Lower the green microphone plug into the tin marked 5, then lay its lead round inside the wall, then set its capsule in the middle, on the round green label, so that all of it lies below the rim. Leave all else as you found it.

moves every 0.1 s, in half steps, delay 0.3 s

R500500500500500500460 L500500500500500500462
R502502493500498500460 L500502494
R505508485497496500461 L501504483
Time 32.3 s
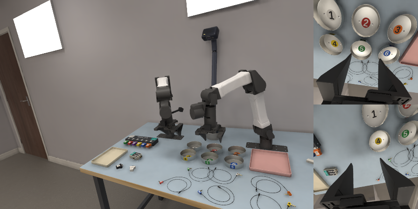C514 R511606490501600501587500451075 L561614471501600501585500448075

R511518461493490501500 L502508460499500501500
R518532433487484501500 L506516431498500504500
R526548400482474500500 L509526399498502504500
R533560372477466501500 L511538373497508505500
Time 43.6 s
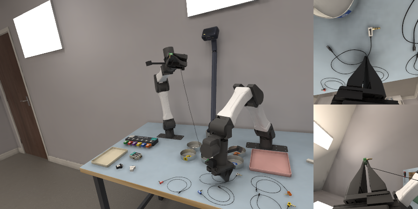C514 R518494459519474406476592469007 L560639425494600499541502409002

hold
hold
hold
hold
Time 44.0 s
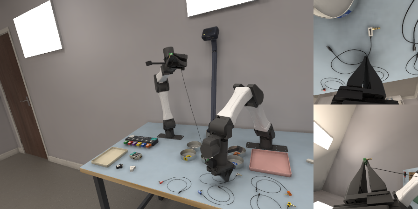C514 R518494459519474406476592469007 L560639425494600499541502409002

hold
hold
hold
hold
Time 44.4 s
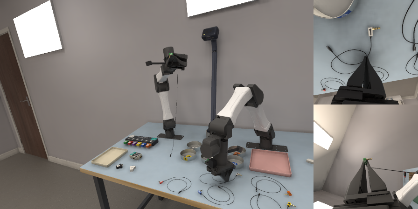C514 R518494459519474406476592469007 L560639425494600499541502409002

hold
hold
hold
hold
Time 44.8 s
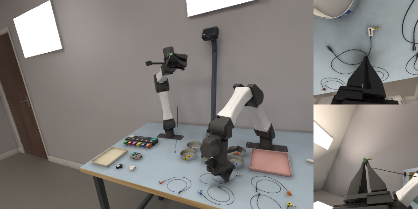C514 R518494459519474406476592469007 L560639425494600499541502409002

hold
hold
hold
hold
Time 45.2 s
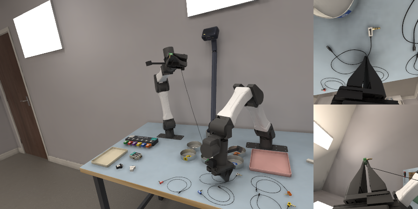C514 R518494459519474406476592469007 L560639425494600499541502409002

hold
hold
hold
hold
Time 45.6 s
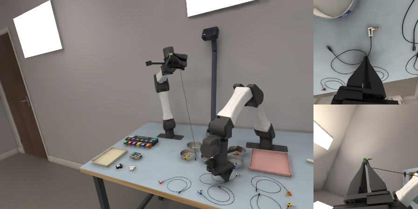C514 R518494459519474406476592469007 L560639425494600499541502409002

hold
hold
hold
hold
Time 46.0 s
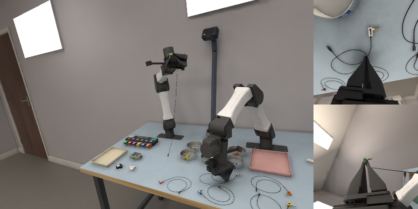C514 R518494459519474406476592469007 L560639425494600499541502409002

hold
hold
hold
hold
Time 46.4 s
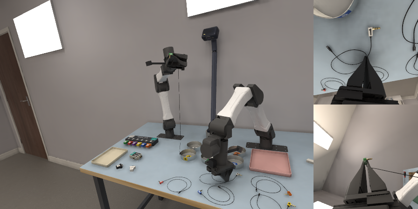C514 R518494459519474406476592469007 L560639425494600499541502409002

hold
hold
hold
hold
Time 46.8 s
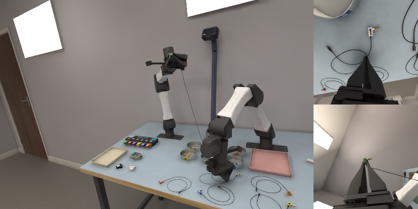C514 R518494459519474406476592469007 L560639425494600499541502409002

hold
hold
hold
hold
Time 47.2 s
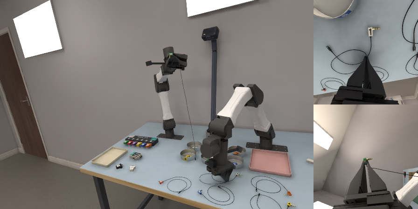C514 R518494459519474406476592469007 L560639425494600499541502409002

hold
hold
hold
hold
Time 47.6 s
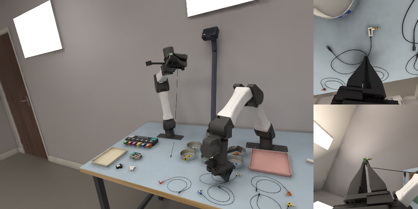C514 R518494459519474406476592469007 L560639425494600499541502409002

hold
hold
hold
hold
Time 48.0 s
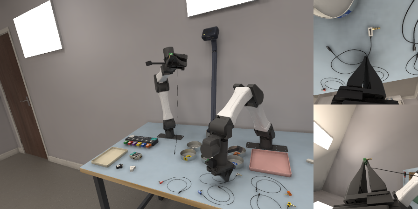C514 R518494459519474406476592469007 L560639425494600499541502409002

hold
hold
hold
hold
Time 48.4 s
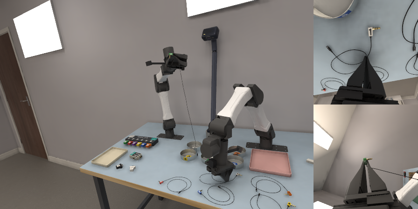C514 R518494459519474406476592469007 L560639425494600499541502409002

hold
hold
hold
hold
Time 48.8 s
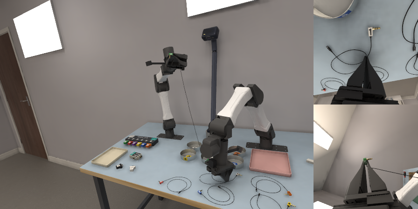C514 R518494459519474406476592469007 L560639425494600499541502409002

hold
hold
hold
hold
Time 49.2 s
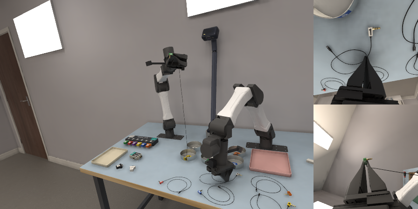C514 R518494459519474406476592469007 L560639425494600499541502409002

hold
hold
hold
hold
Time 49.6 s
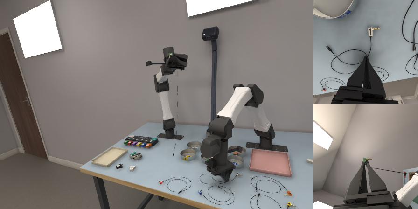C514 R518494459519474406476592469007 L560639425494600499541502409002

hold
hold
hold
hold
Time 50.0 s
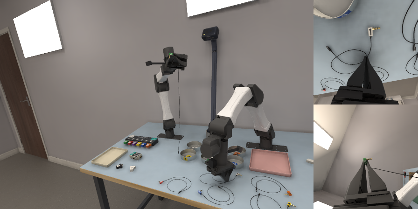C514 R518494459519474406476592469007 L560639425494600499541502409002

hold
hold
hold
hold
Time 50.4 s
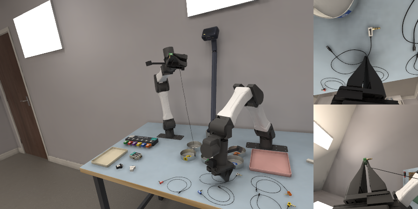C514 R518494459519474405476592469007 L560639425494600499541502409002

hold
hold
hold
hold
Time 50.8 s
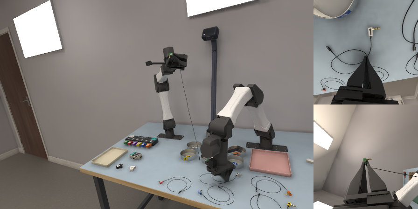C514 R518494459519474405476592469007 L560639425494600499541502409002

hold
hold
hold
hold
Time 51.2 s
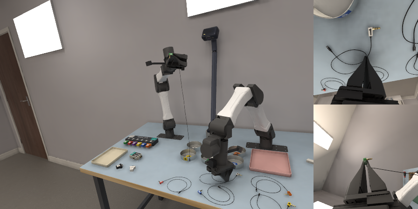C514 R518494459519474405476592469007 L560639425494600499541502409002

hold
hold
hold
hold
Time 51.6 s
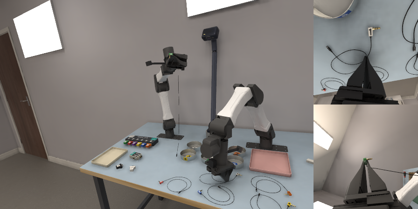C514 R518494459519474405476592469007 L560639425494600499541502409002

hold
hold
hold
hold
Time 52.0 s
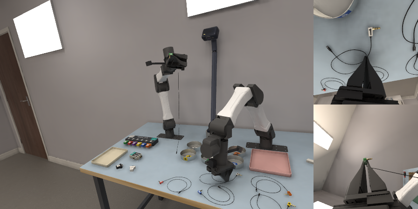C514 R518494459519474405476592469007 L560639425494600499541502409002

hold
hold
hold
hold
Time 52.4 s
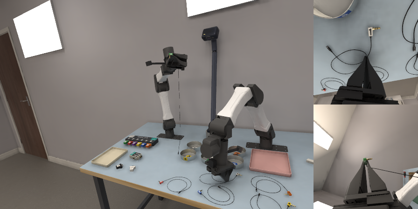C514 R518494459519474405476592469007 L560639425494600499541502409002

hold
hold
hold
hold
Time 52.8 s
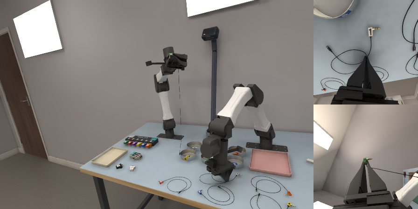C514 R518494459519474405476592469007 L560639425494600499541502409002

hold
hold
hold
hold
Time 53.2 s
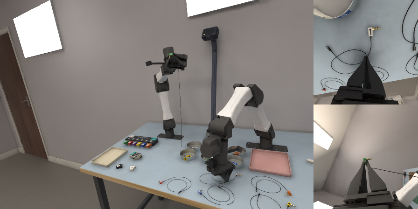C514 R518494459519474405476592469007 L560639425494600499541502409002

hold
hold
hold
hold
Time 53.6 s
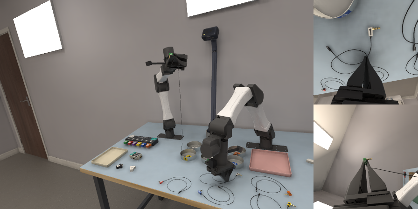C514 R518494459519474405476592469007 L560639425494600499541502409002

hold
hold
hold
hold
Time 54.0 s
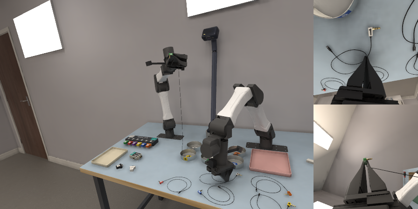C514 R518494459519474405476592469007 L560639425494600499541502409002

hold
hold
hold
hold
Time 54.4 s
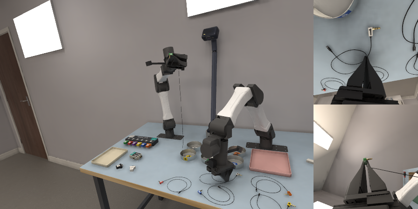C514 R518494459519474405476592469007 L560639425494600499541502409002

hold
hold
hold
hold
